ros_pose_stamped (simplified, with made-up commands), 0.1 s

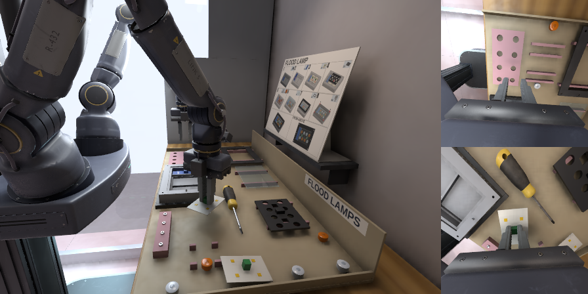R 418 -167 69, 0 0 -100, 78 -62 0, 12. L 367 252 120, 0 0 -100, 100 0 0, 26. Base. Camera 369 -672 365, 15 94 -30, 99 -15 2
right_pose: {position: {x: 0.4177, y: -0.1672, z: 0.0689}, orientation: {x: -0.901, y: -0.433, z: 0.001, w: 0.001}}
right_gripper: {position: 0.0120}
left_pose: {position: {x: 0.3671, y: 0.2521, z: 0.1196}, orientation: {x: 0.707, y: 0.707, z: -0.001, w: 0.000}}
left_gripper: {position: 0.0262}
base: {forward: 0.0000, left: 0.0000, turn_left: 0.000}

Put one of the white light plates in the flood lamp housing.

right_pose: {position: {x: 0.4044, y: -0.1367, z: 0.1023}, orientation: {x: -0.943, y: -0.333, z: 0.003, w: 0.011}}
right_gripper: {position: 0.0090}
